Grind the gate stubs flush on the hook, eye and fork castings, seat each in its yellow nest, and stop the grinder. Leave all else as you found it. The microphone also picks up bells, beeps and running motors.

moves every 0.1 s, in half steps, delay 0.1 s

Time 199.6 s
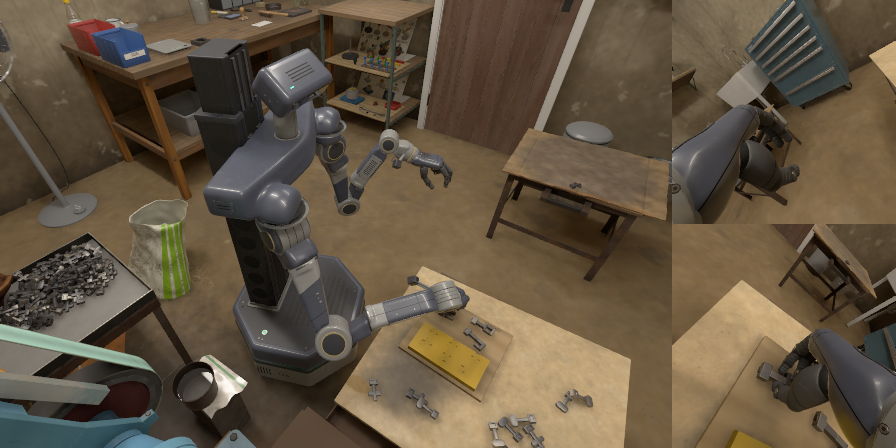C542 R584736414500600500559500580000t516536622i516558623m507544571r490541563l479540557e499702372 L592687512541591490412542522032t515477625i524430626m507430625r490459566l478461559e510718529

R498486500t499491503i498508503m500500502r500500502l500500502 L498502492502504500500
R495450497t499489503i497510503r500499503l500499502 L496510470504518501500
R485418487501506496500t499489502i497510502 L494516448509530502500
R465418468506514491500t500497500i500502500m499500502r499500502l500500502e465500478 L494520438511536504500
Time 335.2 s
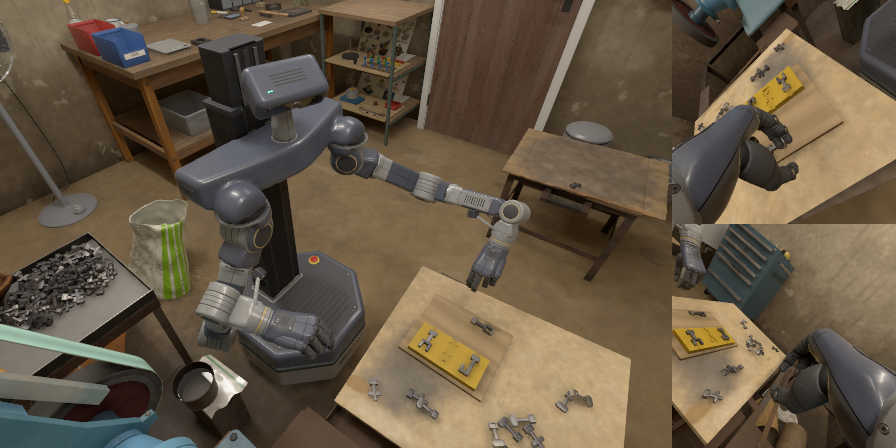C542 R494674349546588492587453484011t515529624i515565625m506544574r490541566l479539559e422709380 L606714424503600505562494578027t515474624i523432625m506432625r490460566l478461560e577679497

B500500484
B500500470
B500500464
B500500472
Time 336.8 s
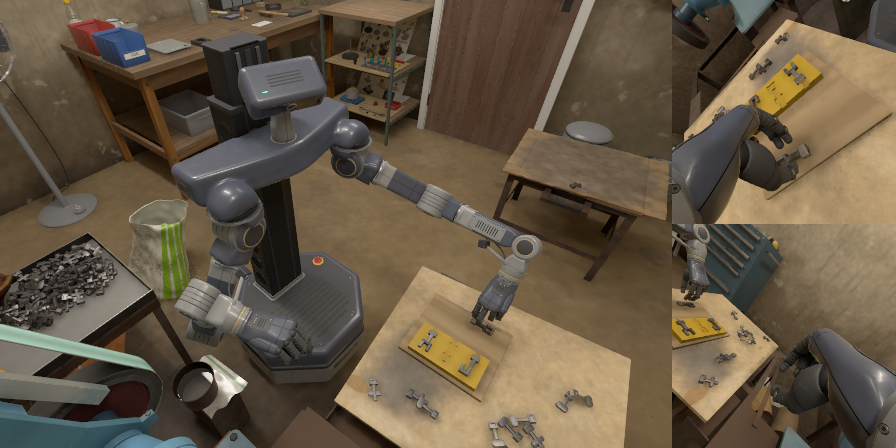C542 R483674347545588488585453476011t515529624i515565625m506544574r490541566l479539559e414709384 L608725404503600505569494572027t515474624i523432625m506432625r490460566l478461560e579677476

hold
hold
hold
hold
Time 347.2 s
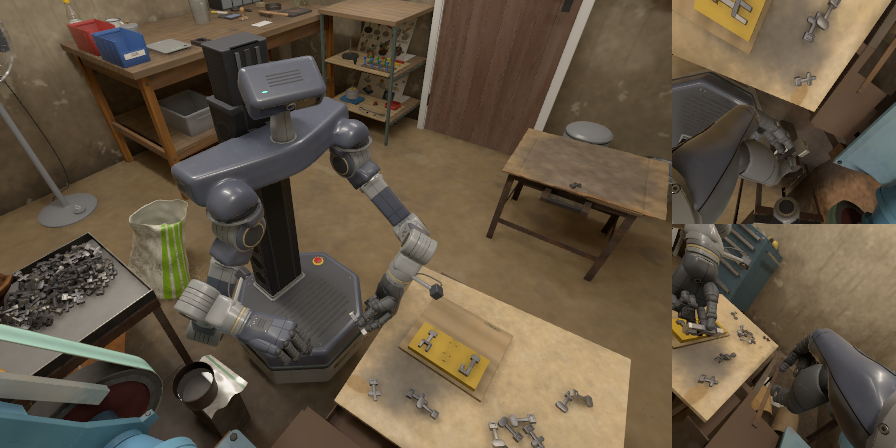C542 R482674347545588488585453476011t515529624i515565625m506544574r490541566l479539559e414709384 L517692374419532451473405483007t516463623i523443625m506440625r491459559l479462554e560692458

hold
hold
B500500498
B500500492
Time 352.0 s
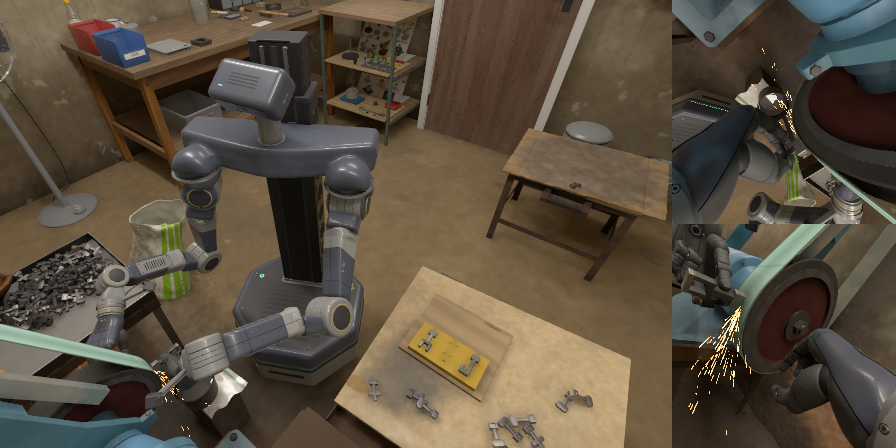C542 R371707352525581446508443418011t515529624i515565625m506544574r490541566l479539559e388719458 L403691351419525554484404521006t515462623i522441625m507441624r491459559l479462554e497682374

R500500500 Lm499508496
Li500508497
Lm499508497
Lt502483493i500506498m499508497
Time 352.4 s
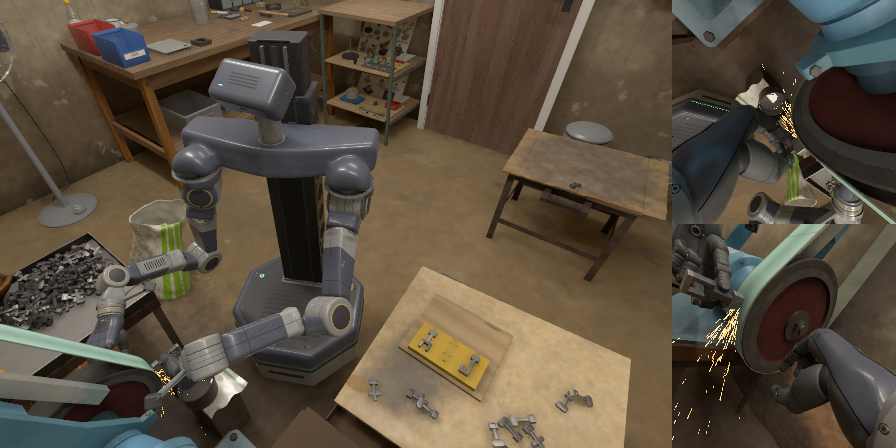C542 R371707352524581446508443418011t515529624i515565625m506544574r490541566l479539559e388719458 L403691351420525554484404521005t515461623i522440625m506441624r491459559l479462554e497682374

hold
L499492494
L496490493
L496490493498500502500
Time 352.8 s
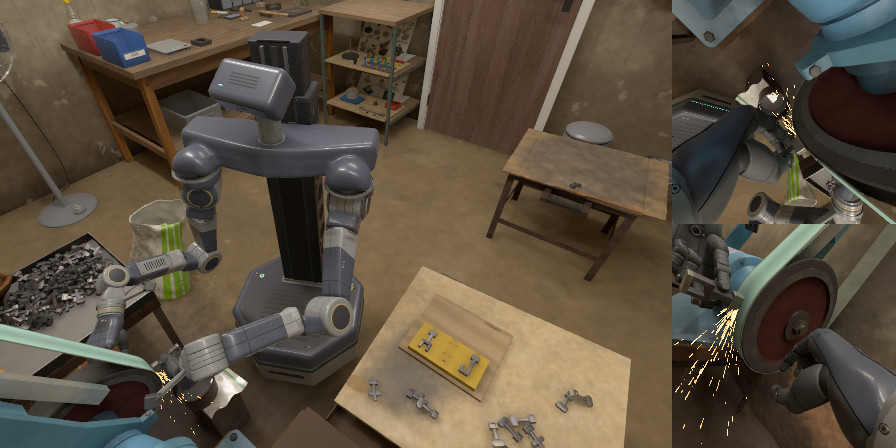C542 R371707352524581446508443418011t515529624i515565625m506544574r490541566l479539559e388719458 L403691351420525554484404521005t515460622i522439625m506440625r491459559l479462554e497682374

hold
hold
hold
hold
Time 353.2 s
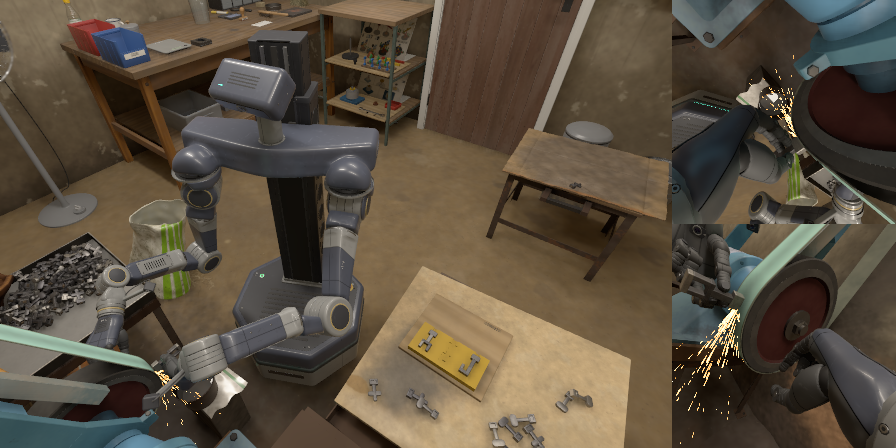C542 R371707352524581446508443418011t515529624i515565625m506544574r490541566l479539559e388719458 L403691351420525555484404521005t515459622i522439625m506440625r491459559l479462554e496681374

L497492494497498505500
L495490495
hold
hold
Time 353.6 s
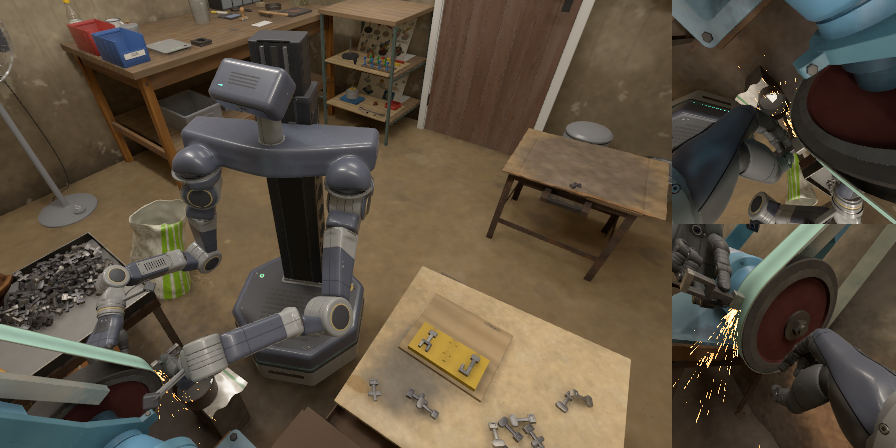C542 R371707352524581446508443418011t515529624i515565625m506544574r490541566l479539559e388719458 L403691351420525555484404522005t515459622i521439625m506440625r491459559l479462554e497681374

hold
hold
hold
hold
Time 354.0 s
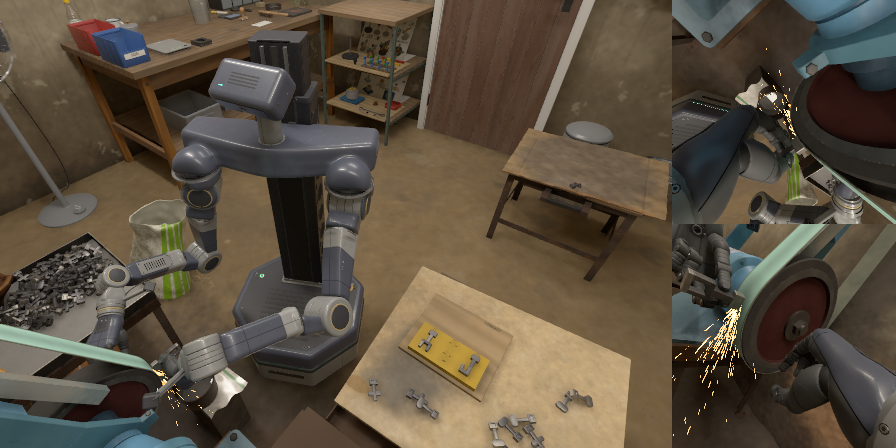C542 R371707352524581446508443418011t515529624i515565625m506544574r490541566l479539559e388719458 L403691351420525555484404522005t515459622i521439625m506440625r491459559l479462554e496681374

hold
hold
hold
hold
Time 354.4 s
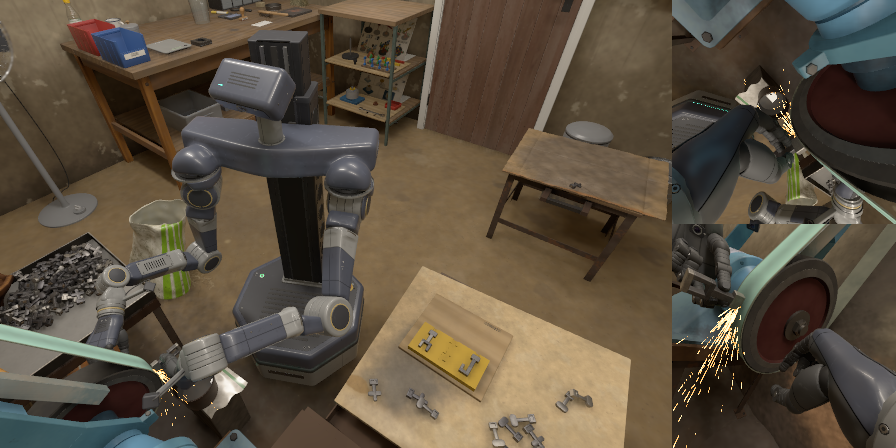C542 R371707352524581446508443418011t515529624i515565625m506544574r490541566l479539559e388719458 L403691351420525555484404521005t515459622i521439625m506440625r491459559l479462554e496681374

hold
hold
hold
hold
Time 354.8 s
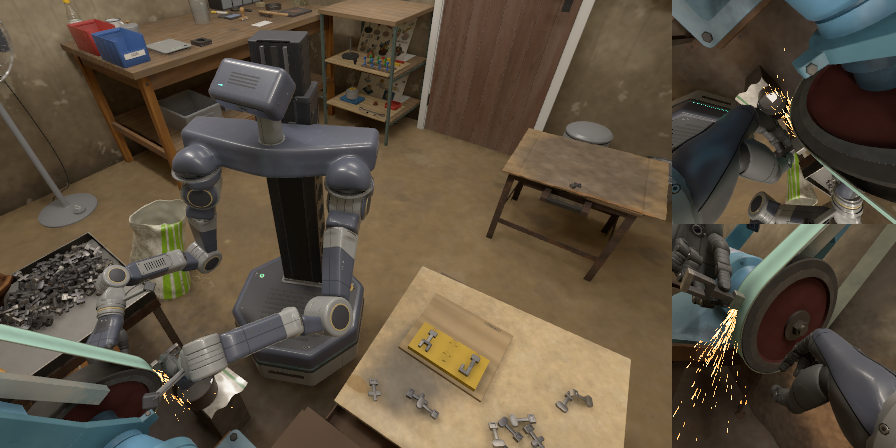C542 R371707352524581446508443418011t515529624i515565625m506544574r490541566l479539559e388719458 L403691351420525555484404521005t515459622i521439625m506440625r491459559l479462554e496681374

hold
hold
hold
hold
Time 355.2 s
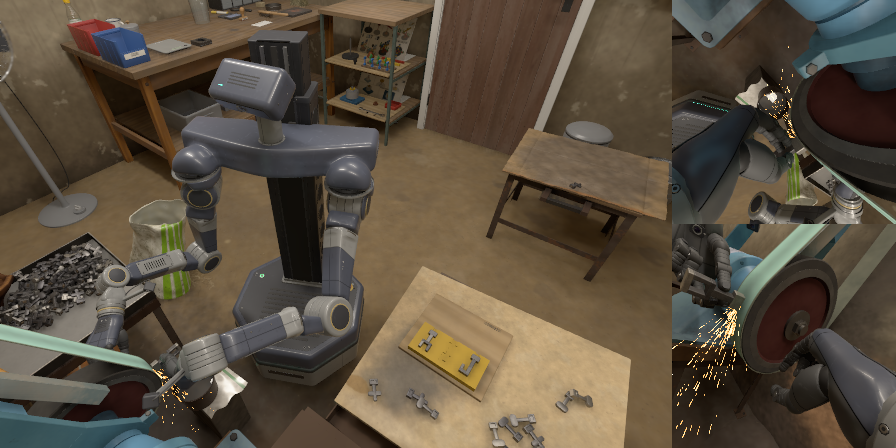C542 R371707352524581446508443418011t515529624i515565625m506544574r490541566l479539559e388719458 L403691351420525555484404522005t515459622i521439625m506440625r491459559l479462554e496681374

hold
hold
hold
hold
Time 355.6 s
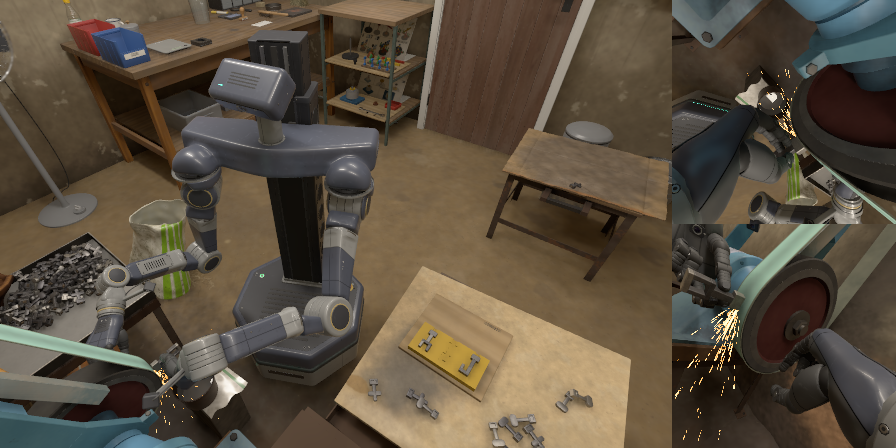C542 R371707352524581446508443418011t515529624i515565625m506544574r490541566l479539559e388719458 L403691351420525555484404522005t515459622i521439625m506440625r491459559l479462554e496681374

hold
hold
hold
hold
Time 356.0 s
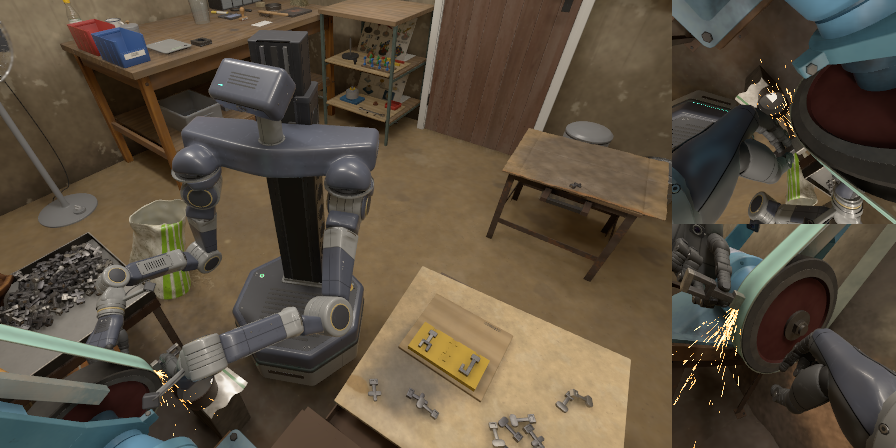C542 R371707352524581446508443418011t515529624i515565625m506544574r490541566l479539559e388719458 L403691351420525555484404522005t515459622i521439625m506440625r491459559l479462554e496681374

hold
hold
hold
hold
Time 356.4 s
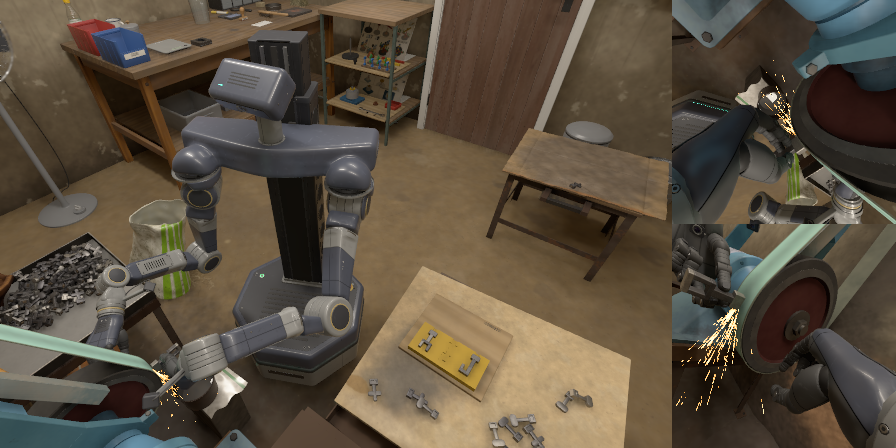C542 R371707352524581446508443418011t515529624i515565625m506544574r490541566l479539559e388719458 L403691351420525555484404522005t515459622i521439625m506440625r491459559l479462554e496681374

hold
hold
hold
hold
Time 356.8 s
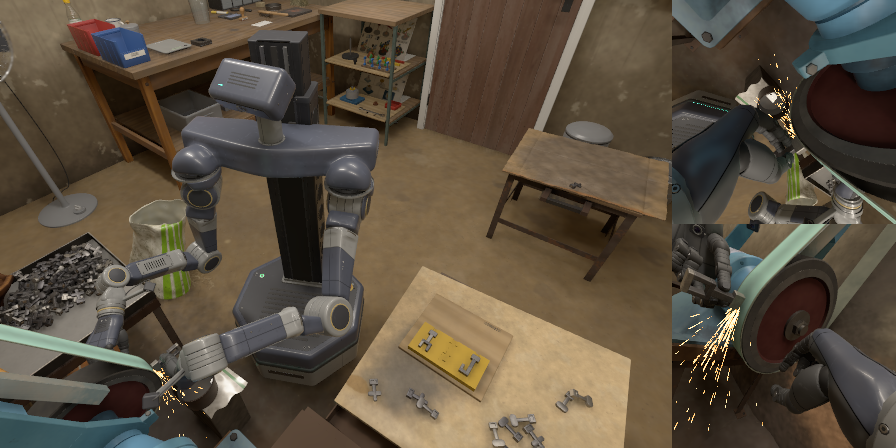C542 R371707352524581446508443418011t515529624i515565625m506544574r490541566l479539559e388719458 L403691351420525555484404522005t515459622i521439625m506440625r491459559l479462554e496681374

hold
hold
hold
hold
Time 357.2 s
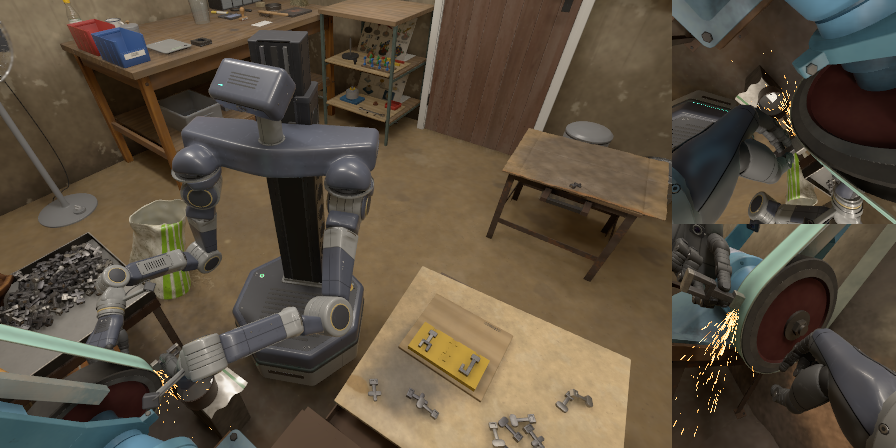C542 R371707352524581446508443418011t515529624i515565625m506544574r490541566l479539559e388719458 L403691351420525555484404522005t515459622i521439625m506440625r491459559l479462554e496681374

hold
hold
hold
hold
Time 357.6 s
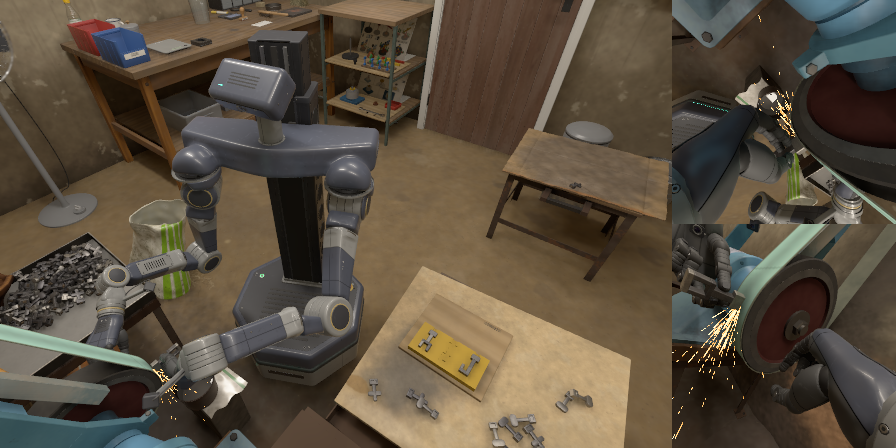C542 R371707352524581446508443418011t515529624i515565625m506544574r490541566l479539559e388719458 L403691351420525555484404522005t515459622i521439625m506440625r491459559l479462554e496681374

hold
hold
hold
hold
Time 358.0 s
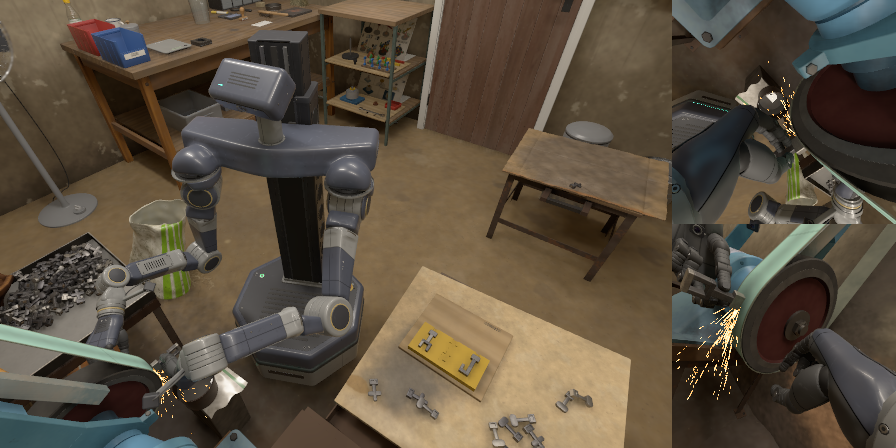C542 R371707352524581446508443418011t515529624i515565625m506544574r490541566l479539559e388719458 L403691351420525555484404522005t515459622i521439625m506440625r491459559l479462554e496681374

hold
hold
hold
hold
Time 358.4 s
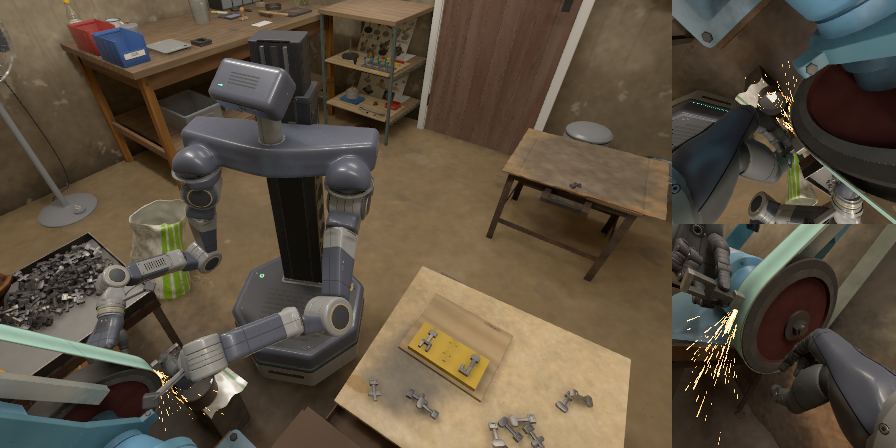C542 R371707352524581446508443418011t515529624i515565625m506544574r490541566l479539559e388719458 L403691351420525555484404522005t515459622i521439625m506440625r491459559l479462554e496681374

hold
hold
hold
hold
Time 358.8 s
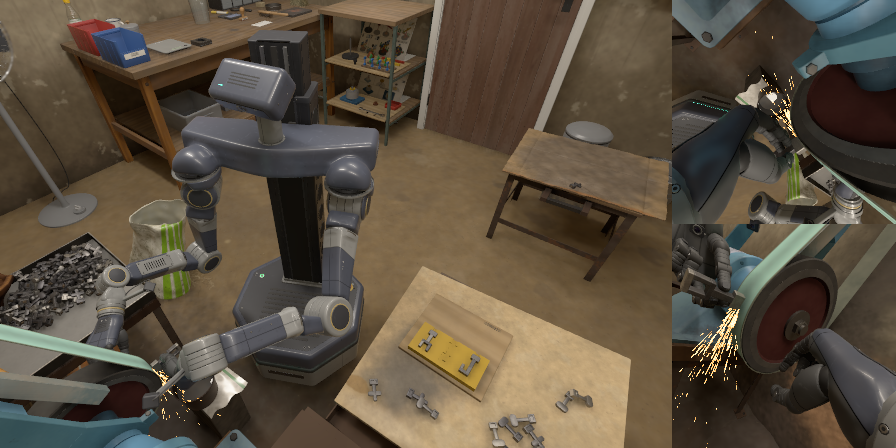C542 R371707352524581446508443418011t515529624i515565625m506544574r490541566l479539559e388719458 L403691351420525555484404522005t515459622i521439625m506440625r491459559l479462554e496681374

hold
hold
hold
hold
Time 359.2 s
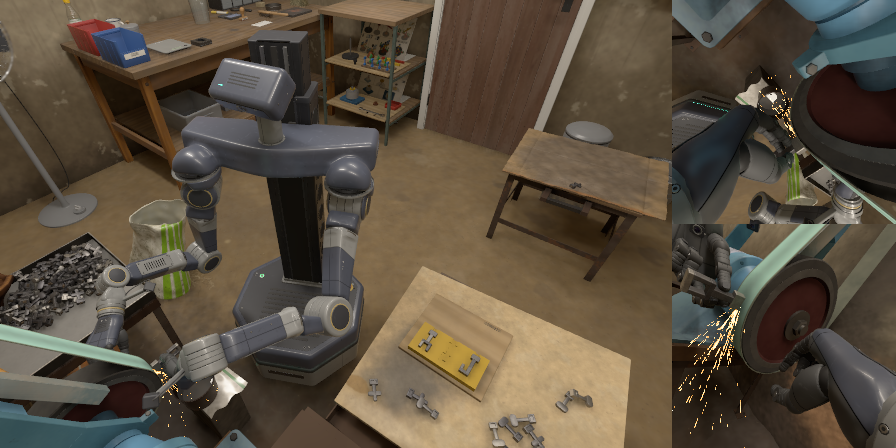C542 R371707352524581446508443418011t515529624i515565625m506544574r490541566l479539559e388719458 L403691351420525555484404522005t515459622i521439625m506440625r491459559l479462554e496681374

hold
hold
hold
hold
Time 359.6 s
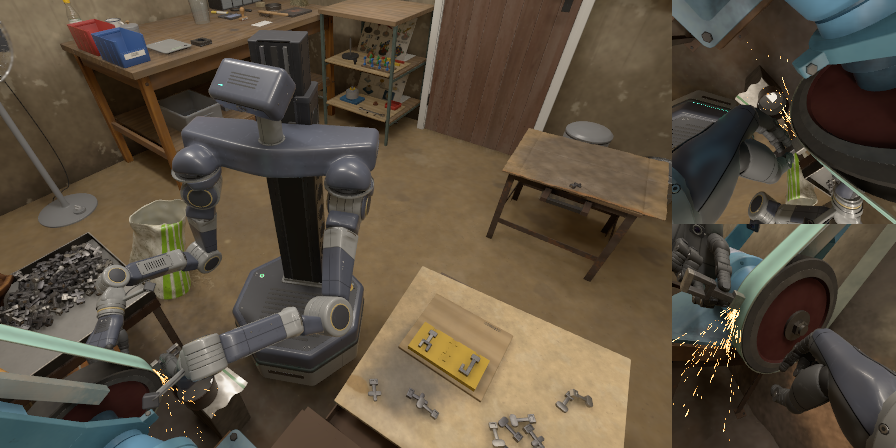C542 R371707352524581446508443418011t515529624i515565625m506544574r490541566l479539559e388719458 L403691351420525555484404522005t515459622i521439625m506440625r491459559l479462554e496681374

hold
hold
hold
hold
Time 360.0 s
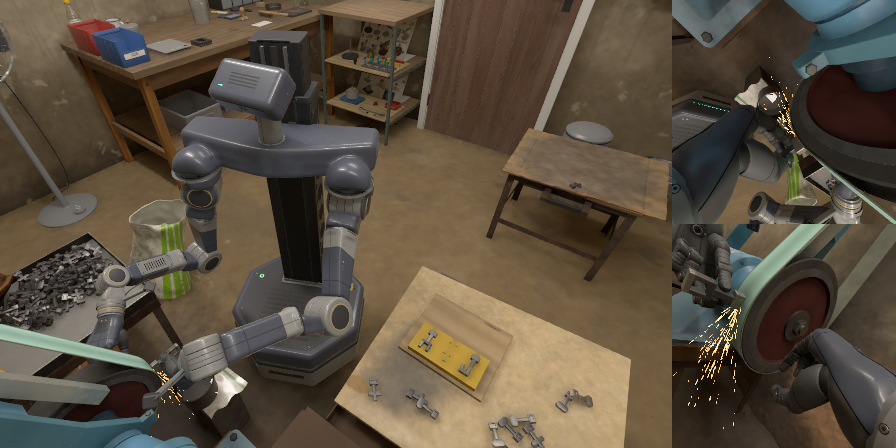C542 R371707352524581446508443418011t515529624i515565625m506544574r490541566l479539559e388719458 L403690351420525554485404522005t515459622i522439625m506440625r491459559l479462554e496681374

hold
hold
hold
hold
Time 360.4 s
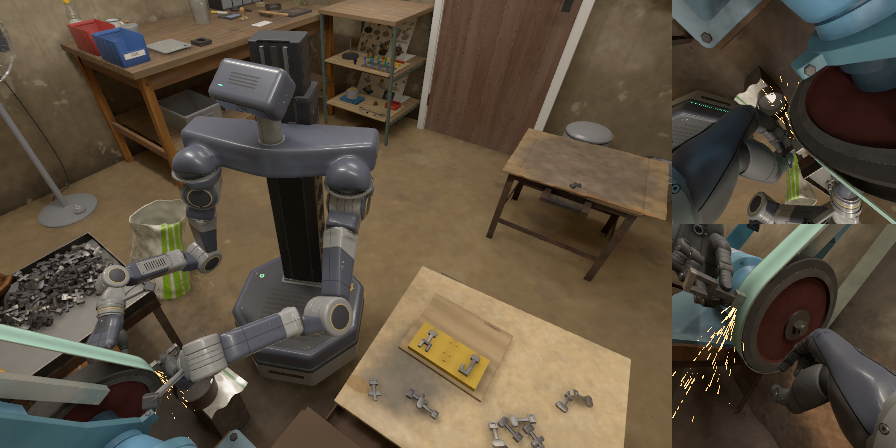C542 R371707352524581446508443418011t515529624i515565625m506544574r490541566l479539559e388719458 L402691351420525554485404522005t515459622i522439625m506440625r491459559l479462554e496681374

hold
hold
hold
L505494505
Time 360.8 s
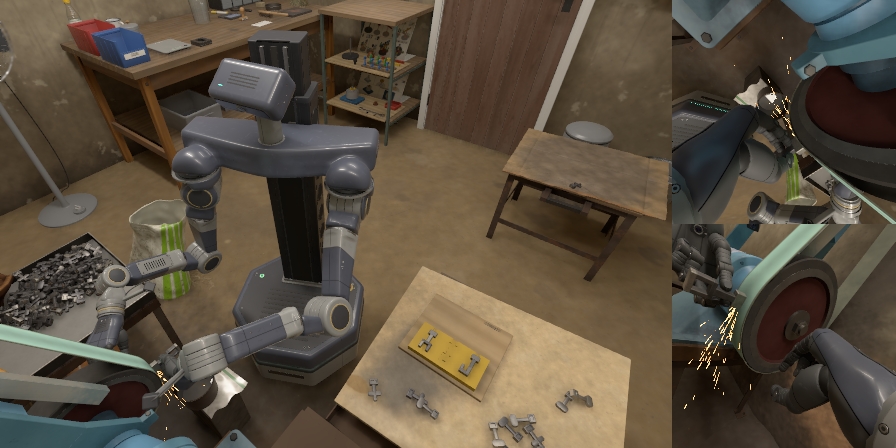C542 R371707352524581446508443418011t515529624i515565625m506544574r490541566l479539559e388719458 L402691351420525554485404522005t515459622i522439625m506440625r491459559l479462554e496681374

L513494516
L519498523
L519498523i500505498e521512504
L513498516
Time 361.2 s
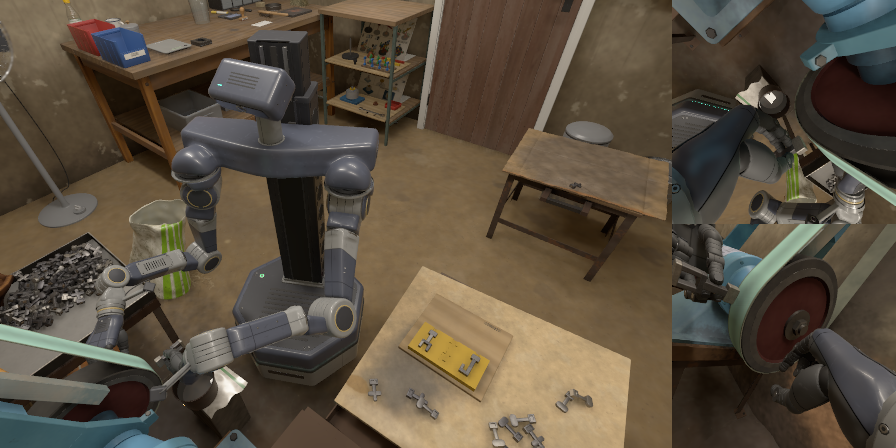C542 R371707352524581446508443418011t515529624i515565625m506544574r490541566l479539559e388719458 L405690354419525553485404522005t515459622i522439625m506440625r491459559l479462554e499684375

Lm499506497
Li500506499
hold
hold
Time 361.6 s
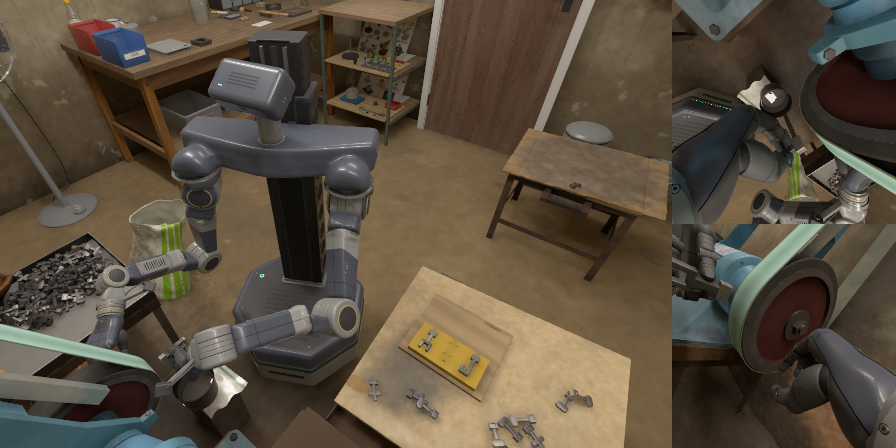C542 R371707352524581446508443418011t515529624i515565625m506544574r490541566l479539559e388719458 L406690355419525554485404522005t515459622i522438625m506439625r491459559l479462554e501685375

hold
hold
hold
hold
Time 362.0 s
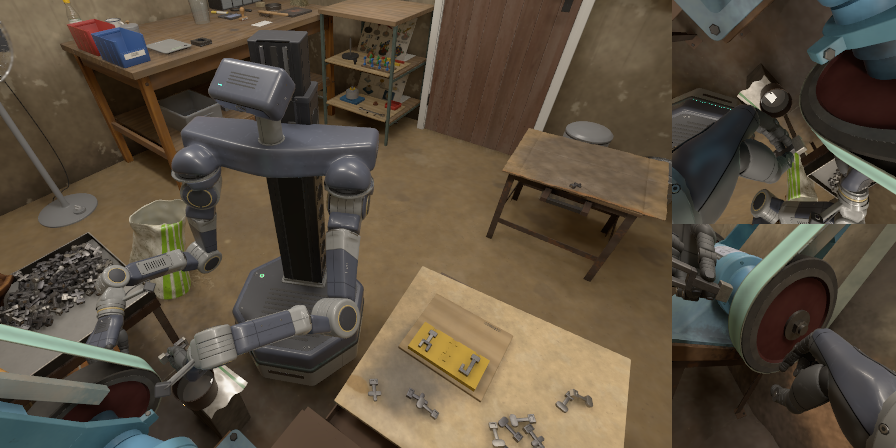C542 R371707352524581446508443418011t515529624i515565625m506544574r490541566l479539559e388719458 L406690355419525554485404522005t515458622i522438626m506439625r491459559l479462554e501684375

hold
hold
hold
hold
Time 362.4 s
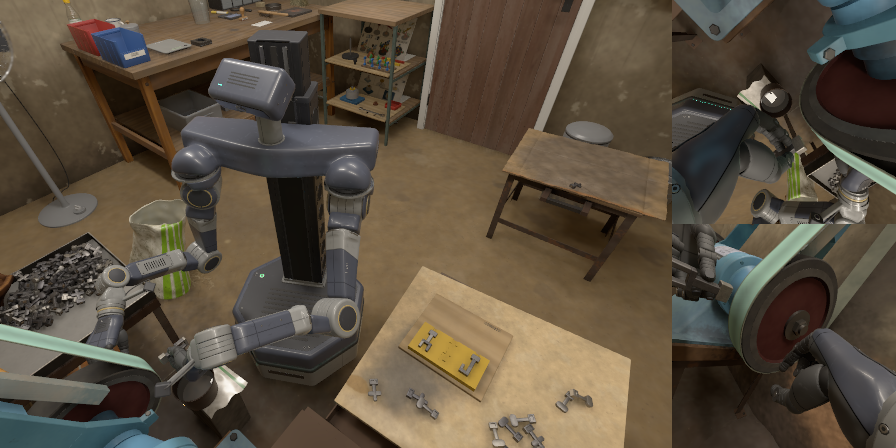C542 R371707352524581446508443418011t515529624i515565625m506544574r490541566l479539559e388719458 L406690355419525554485404522005t515458622i522438626m506439625r491459559l479462554e501684375

hold
hold
hold
hold
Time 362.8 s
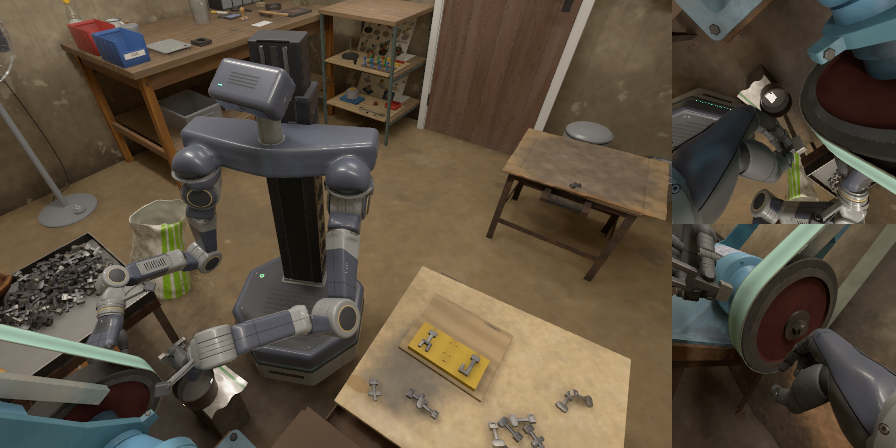C542 R371707352524581446508443418011t515529624i515565625m506544574r490541566l479539559e388719458 L406690355419525554485404522005t515458622i522438626m506439625r491459559l479462554e501684375

hold
hold
hold
hold
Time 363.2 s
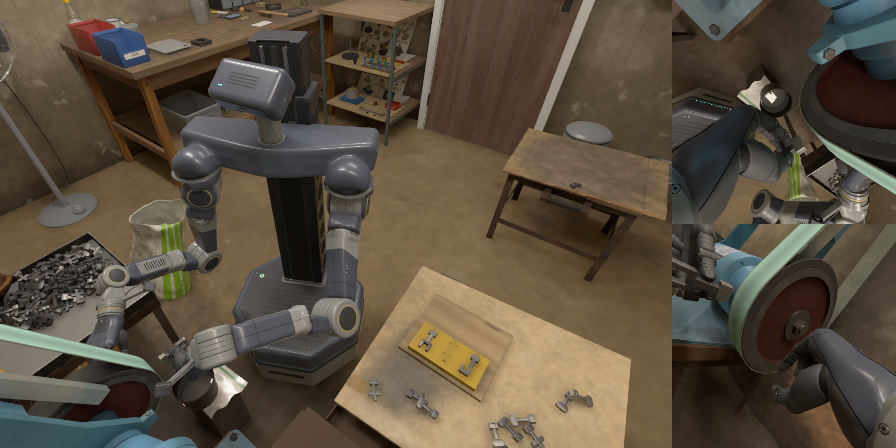C542 R371707352524581446508443418011t515529624i515565625m506544574r490541566l479539559e388719458 L406690355419525554485404522005t515458622i522438626m506439625r491459559l479462554e501684375

hold
hold
hold
hold
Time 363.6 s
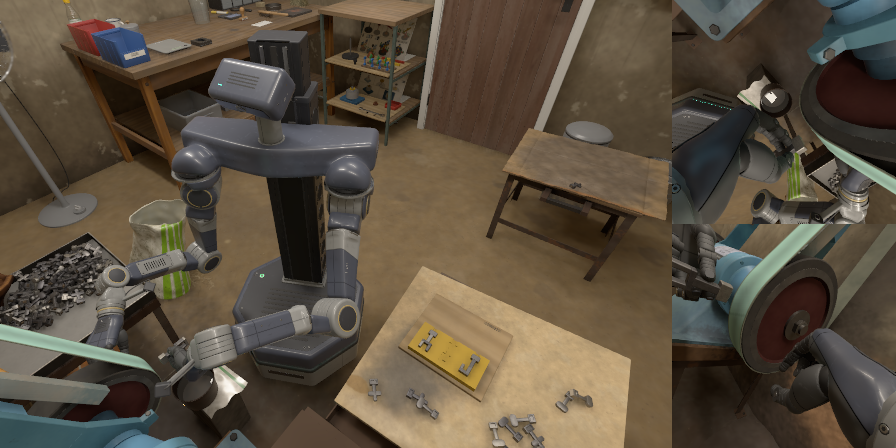C542 R371707352524581446508443418011t515529624i515565625m506544574r490541566l479539559e388719458 L406690355419525554485404522005t515458622i522438626m506439625r491459559l479462554e501684375

hold
hold
hold
hold
